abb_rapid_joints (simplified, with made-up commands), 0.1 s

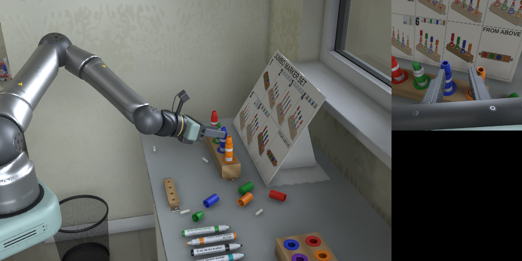R joints -47 73 -73 130 -16 -59 -111, 612 -131 125, 90 -24 -38, -22 -97 10, 35. Torso joints 459. Base. Camera -209 -1051 763, 56 69 -46, 77 -64 -2
MoveAbsJ [-46.6,72.5,-73.2,129.8,-15.9,-59.4,-111.4], v10, fine, tool0;
g_MoveTo 35.0;
Set_torso [458.7];
Set_base [0.0,0.0,0.0];

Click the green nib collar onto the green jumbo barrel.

MoveAbsJ [-45.6,64.8,-78.1,130.2,-38.6,-54.4,-109.4], v400, fine, tool0;
Set_base [-0.1,0.1,0.0];
